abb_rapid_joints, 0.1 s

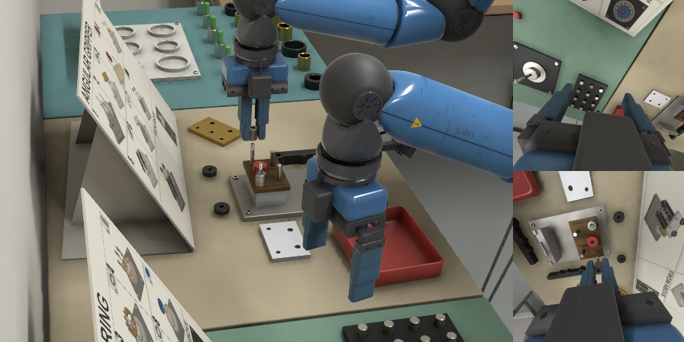R joints -1 17 87 0 -104 -89, 540 -204 109, 0 0 -100, 100 0 0, 15. L joints 0 18 95 0 -114 14, 534 217 162, 0 0 -100, 24 -97 0, 94. Torso joints 803. Base. Camera 819 961 770, -20 -83 -52, -98 22 4
T_ROB_R: MoveAbsJ [-1.4,17.3,86.7,-0.1,-103.9,-88.6], vmax, fine, tool0;
T_ROB_R: g_MoveTo 14.7;
T_ROB_L: MoveAbsJ [0.2,18.1,95.3,0.2,-113.6,13.8], vmax, fine, tool0;
T_ROB_L: g_MoveTo 94.0;
Set_torso [802.6];
Set_base [0.0,0.0,0.0];

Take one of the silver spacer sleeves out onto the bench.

T_ROB_R: MoveAbsJ [2.2,17.1,83.9,0.0,-101.0,-92.2], vmax, fine, tool0;
T_ROB_R: g_MoveTo 0.0;
T_ROB_L: MoveAbsJ [0.2,18.2,95.3,0.2,-113.6,13.8], vmax, fine, tool0;
Set_base [-0.2,0.1,0.0];
